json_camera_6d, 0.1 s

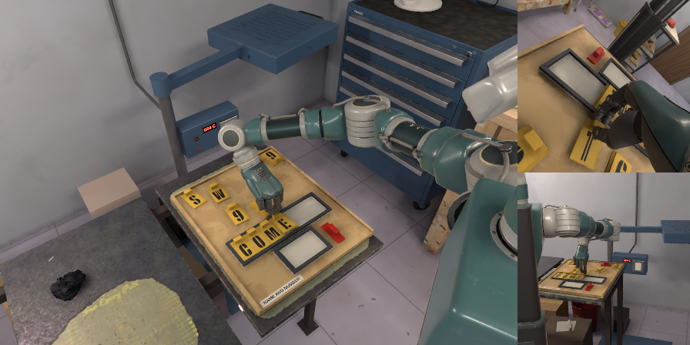R 31 91 1008, 4 73 68, 68 47 -55, 8, tips 15 33 125, 24 56 126, 7 55 125, -10 40 66, -21 39 60. Camera 808, -4 -72 -69
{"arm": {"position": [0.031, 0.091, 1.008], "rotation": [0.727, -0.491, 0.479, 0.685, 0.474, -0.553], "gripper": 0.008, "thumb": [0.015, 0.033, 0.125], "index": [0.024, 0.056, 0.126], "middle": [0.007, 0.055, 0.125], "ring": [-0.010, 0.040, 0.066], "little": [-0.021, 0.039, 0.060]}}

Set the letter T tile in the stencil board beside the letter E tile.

{"arm": {"position": [0.031, 0.094, 1.012], "rotation": [0.728, -0.494, 0.475, 0.684, 0.481, -0.548], "gripper": 0.000, "thumb": [0.017, 0.051, 0.118], "index": [0.022, 0.047, 0.122], "middle": [0.006, 0.050, 0.121], "ring": [-0.010, 0.040, 0.063], "little": [-0.020, 0.039, 0.057]}}
